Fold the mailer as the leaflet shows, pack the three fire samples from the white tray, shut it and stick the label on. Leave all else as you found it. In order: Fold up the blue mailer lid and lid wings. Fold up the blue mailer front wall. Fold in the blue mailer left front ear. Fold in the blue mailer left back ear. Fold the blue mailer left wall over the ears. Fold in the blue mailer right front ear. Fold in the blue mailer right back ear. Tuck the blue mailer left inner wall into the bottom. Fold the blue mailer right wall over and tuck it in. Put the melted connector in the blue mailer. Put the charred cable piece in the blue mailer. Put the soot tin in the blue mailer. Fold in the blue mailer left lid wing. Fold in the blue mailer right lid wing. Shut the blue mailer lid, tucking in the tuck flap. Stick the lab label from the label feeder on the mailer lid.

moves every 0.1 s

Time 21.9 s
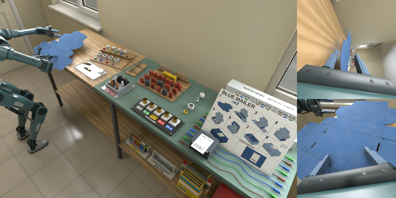C543 R277748660522540589597481485106e315707559 L278729738598507483500407463050e174711694

L525502495
L524502496
L523501496
L515502497
hold
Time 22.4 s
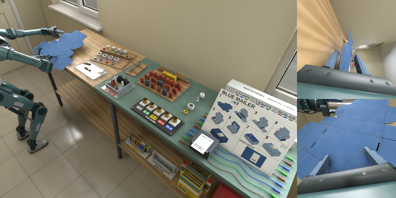C543 R278748660522540589597481485106e315707559 L290730735598507483500407463050e186709691

hold
hold
L500500500500499501486
L500499500501499501472
hold
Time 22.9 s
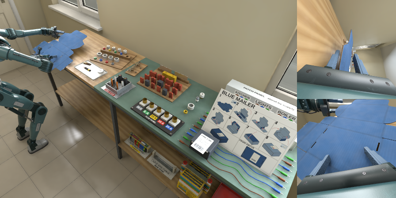C543 R277748660522540589597481485106e315707559 L290730735598508484501407462039e185709692

L500499500500500500470
L500499500500500500500
L500498500501500500500
R500501500496500503500 L498495498506501496500
R501502501493500506500 L496491496511502492500
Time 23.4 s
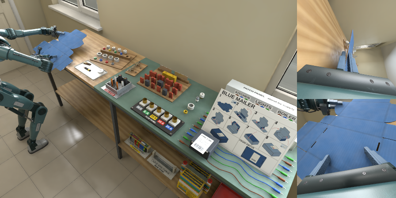C543 R278749660522543588597482485106e315706559 L289728735598507483499409459008e184710692

R501504501491500508500 L495490494513503490500
R501505500491500509500 L495490493514504490500
R501507500491500509500 L495491492513504490500
R501509500490500510500 L494492491513504489500
R501510500489500511500 L492493489513504489500
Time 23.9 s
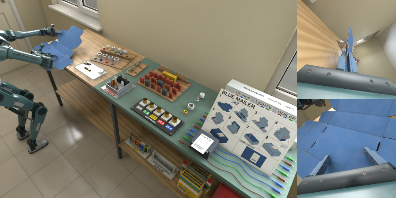C543 R278748660516557581599492487106e318700562 L286723732597493478480424438008e183713690

R501512500490500511500 L491493488513504490500
R500512499493500508500 L489490487514506490500
L488487486514508491500
L487486486514509492500
L487487485514509492500
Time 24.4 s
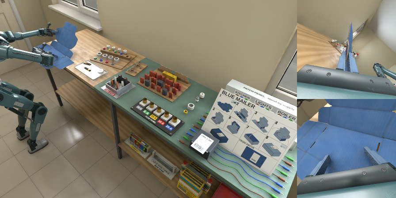C543 R278748661512564576599497487106e319697563 L279717725592483464461447425008e180715689

L487488485514508492500
L486490484515508493500
L485492484515507493500
L485493483515507493500
L485495483516506493500
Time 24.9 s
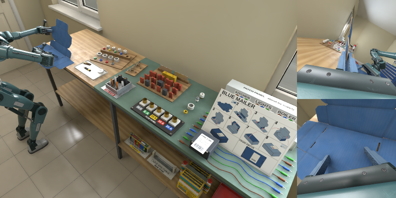C543 R278748661511563576599497487106e319697563 L271712716583484447445475420008e175716690

L485495483516506493500
L485497483516506493500
L485499483516505493500
L484501483516504493500
L484502483517504494500e480502501
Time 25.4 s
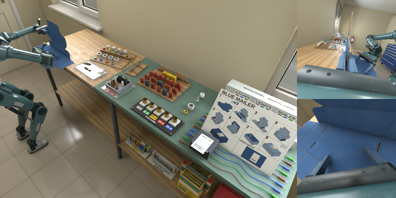C543 R278748661511563576599498487106e319697563 L262710707577491436437507423008e168718690

L485503483517503493500
L485505483516503493500
L484507483515503492500
L484508483515502490500
L484510483514502489500
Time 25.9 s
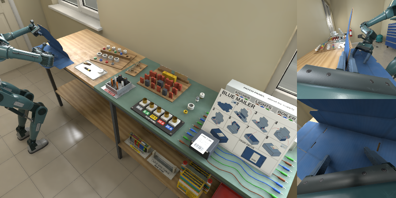C543 R278748661511563577599498487106e319697563 L254713697573500432437539433008e157721688

L485512484514502488500
L486513485514502488500
L486514485514502489500e483507491
Re500499503 L486516485514502489500e483506490
L488516486513502489500e486507489
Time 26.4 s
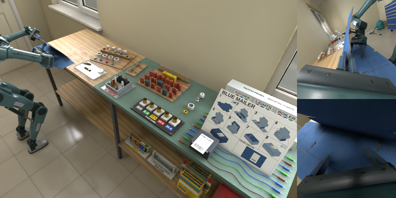C543 R278748661510563577599499487106e319697563 L246719688571503430447567449008e148726682

L493510492508501493500
L498504498
hold
hold
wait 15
L501502501
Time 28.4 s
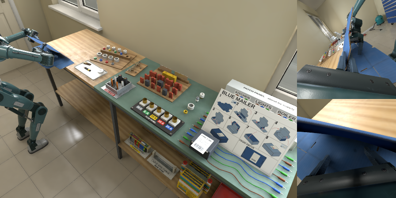C543 R278748661511563577599499487106e319696563 L244722686571504430451574454008e146727680

hold
hold
hold
L506494506495501505500
L512488512489502510500
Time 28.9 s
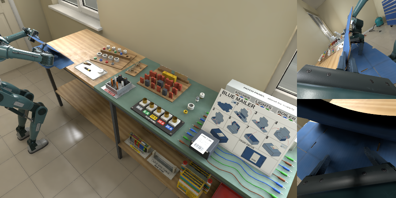C543 R278748661510563577599499487106e319696563 L245720688570503429447569451008e147727681

L515486516487502513500
L515487516487502513500
L515488516487502512500
L516489517486501512500
L517491517486501512500
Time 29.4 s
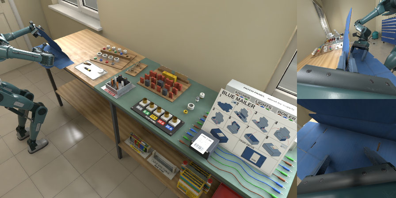C543 R278748661511563577599499487106e319696563 L253713697567500426433541439008e159721688

L517492517487502512500
L517494518487502511500
L517495518486501511503
L517497518485499510500
L516498517484498509506
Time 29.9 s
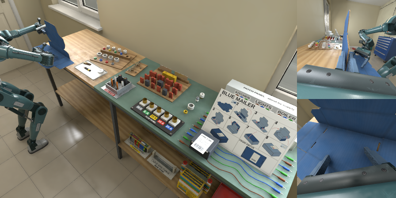C543 R278748661510563577599499487106e319696563 L262710706567494426426510433014e173714692

L515500516484497507500
L515501516484497506503
L515503516484496506500
L515504516484495507504
L515505516484494507500
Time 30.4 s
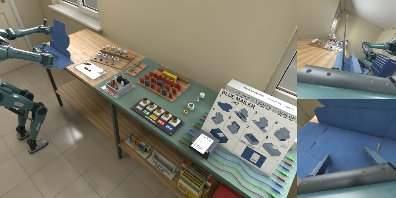C543 R278748661510563577599499487106e319696563 L269711714573481434432480430022e184710692

L511506517484494507509
L493509522488494506500
L473512525493494506500e474506506
L467511519497496511500e458509508
L473506508500499516494
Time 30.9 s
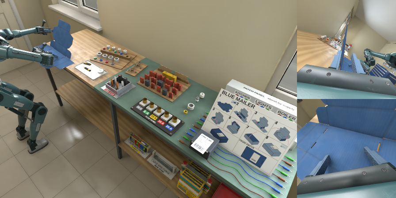C543 R278748661510563577599499487106e319696563 L261715724581484444443459429031e177711693

L480502501502501518500
R501509498 L483501500502502519491
R501499499495502502500 L483501499502502519500
R502489501493503503500 L484500498502502519496
R502485506491506505500 L484500496502502519500
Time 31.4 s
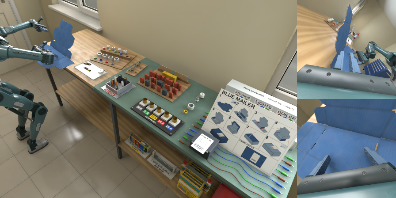C543 R279745661511569572599501484106e320694565 L252716723580515442458444428017e161708697

R502489507487508506497 L484500495502502519496
R503496508485509507500 L484501494502501519500
R503499508485509507500 L485502491502499519497
R503501507485509506500e495487525 L486503488502497518500
R503501507485509506500e493488526 L487504485501494517500
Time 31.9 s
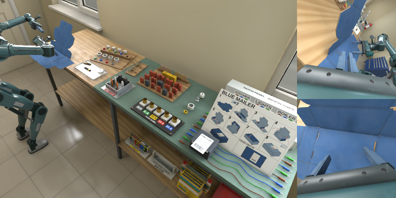C543 R280744665512586549594506466103e318687578 L244716718571544444481436425009e150701699

R503501507486510507500 L488506481501492517500
R503501507486510507500 L489507478502490516500
R503501507485509506500 L491508475502488514500
R503501508485509506500 L492508474502487513503e474485497
R503500508486510507500 L492509474502487514503
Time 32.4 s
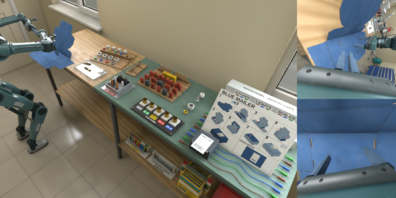C543 R282744669506597522585506448103e313684590 L238720705565565461515439423012e135695698

R503501508486510507497 L492508474502487514495
R503503508486509506497 L493508474501487513500
R503504508486509506500 L493508474501487513495
R503509507487508506500 L492508474502487514500
R502514505489507505500 L493508473503487514500
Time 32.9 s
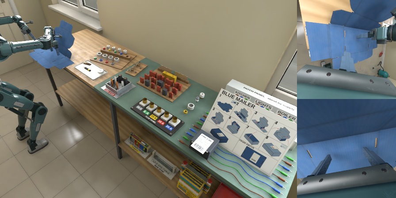C543 R283747673496600496575501434100e305685602 L234725691554581479548450428000e130690697

R501519503494504503500 L494510470503487514500
R501520501 L496511466504488514500
R501513500 L501513461507490514500
R501513500 L506515457510492513500
R501513500499500500500 L511516455513494511500
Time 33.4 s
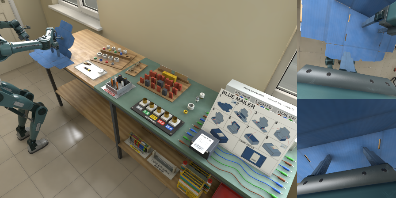C543 R283750674494600494574500432099e301687605 L234731671536593500570474434000e145694701

L514516454514497509500
L514518455515499507500
L511522456514499506500e572511487
L504531461512499504500e558507484
L498536468510499502500e541508484
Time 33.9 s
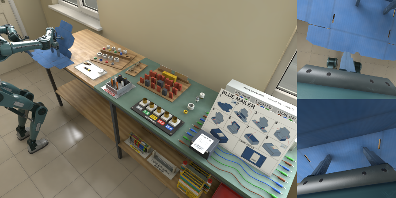C543 R283750674494600494574500432099e301687605 L239743647526593525574498432000e182701697

L496525482505500501500e521507489
Le507502496
hold
L501500501
L501503501500500500500
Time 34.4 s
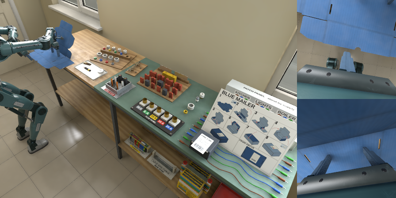C543 R283750674494600494574500432099e301687605 L238747644526593528574500432000e187703694

L501515503
L501526506501500499500
L504529509
L508525511
L510512512501500499500
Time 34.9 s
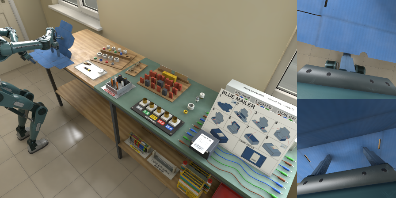C543 R283750674494600494574500432099e301687605 L241759648526592529574500433000e183707694

L509498511502500498500
L508486509502500498500e504489504
L508479508503500497500e506487504
R500514498499500500500 L511476510504500495500e505487504
L513476512505500495500
